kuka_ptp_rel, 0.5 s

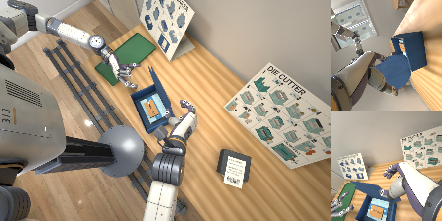R joints 62 69 -78 122 62 -22 82, 503 -127 295, -1 82 -57, 100 0 -2, 41, tips 15 19 124, 24 75 125, 7 75 125, -10 40 66, -21 39 60. L joints 3 65 -40 119 -44 23 9, 424 150 164, 82 -46 -35, 49 87 0, 96, tips 15 12 123, 24 -106 124, 6 -106 126, -10 -40 66, -21 -39 60. Torso joints 800. Base. Camera 429 -281 798, 7 31 -95, 90 -42 -7

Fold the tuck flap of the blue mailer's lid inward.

R: PTP_REL {A1 -9.05, A2 -6.71, A3 5.21, A4 0.42, A5 -19.05, A6 -2.72, A7 12.25}
R: GRIP(28.0)
R: SET_thumb({thumb_x -0.1, thumb_y 6.5, thumb_z -0.5})
R: SET_index({index_x -0.5, index_y -6.1, index_z -0.5})
R: SET_middle({middle_x 0.8, middle_y -4.1, middle_z -0.5})
R: SET_ring({ring_x 0.0, ring_y 0.0, ring_z 0.6})
R: SET_little({little_x -0.3, little_y 0.0, little_z 0.4})
L: PTP_REL {A1 -0.09, A2 0.07, A3 0.15, A4 -0.02, A5 0.13, A6 0.09, A7 -0.10}
L: GRIP(82.6)
L: SET_thumb({thumb_x 0.0, thumb_y -19.4, thumb_z 4.3})
L: SET_index({index_x 0.3, index_y 9.8, index_z 3.2})
L: SET_middle({middle_x -0.1, middle_y 8.2, middle_z 1.0})
L: SET_ring({ring_x 0.0, ring_y 0.1, ring_z -2.0})
L: SET_little({little_x -0.2, little_y 0.0, little_z -1.8})
